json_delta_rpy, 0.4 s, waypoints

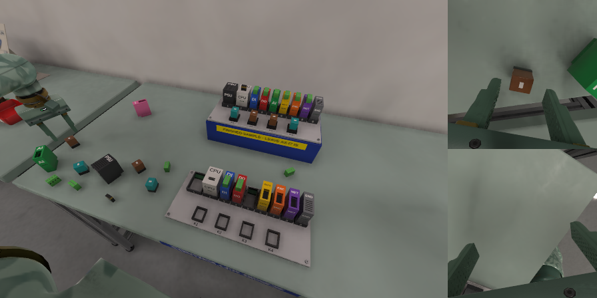R 452 -469 251, 0 0 -100, -70 -71 0, 110. L 389 717 65, -1 0 -100, -95 32 1, 51. Base. Head 22 47. Camera 158 30 481, 64 26 -73, 37 -93 0

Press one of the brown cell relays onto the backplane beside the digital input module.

{"right": {"position": {"x": 0.1, "y": -0.2, "z": -0.2}}, "left": {"position": {"x": 1.9, "y": -1.4, "z": -35.4}, "rotation": {"roll": 0.1, "pitch": 0.0, "yaw": 0.1}}, "base": {"forward": 0.0, "left": -0.1, "turn_left": 0.0}}
